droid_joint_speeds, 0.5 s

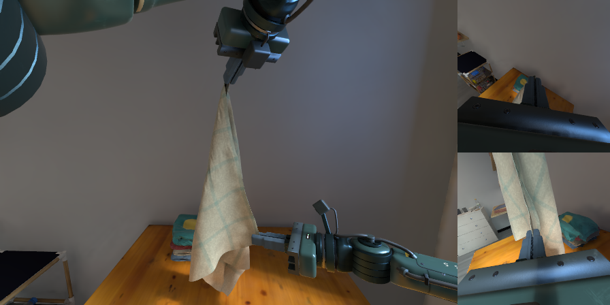R joints 88 58 -95 111 -2 12 -92, 514 -67 996, 42 90 -10, 91 -42 0, 2. L joints 151 -15 -118 39 -80 89 63, 537 -5 1351, 82 35 -45, 39 -92 0, 2. Torso joints 280. Base. Head 0 10. Camera 122 0 1265, 98 0 -18, 0 -100 0

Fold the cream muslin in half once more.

[0.65, 0.07, -0.51, -0.04, -0.19, 0.32, 0.43, 0.97, 0.15, 0.72, 0.20, 0.93, 0.05, -0.41, -0.12, 0.97, 0.000, 0.000, -0.001, 0.000, 0.00, 0.00]
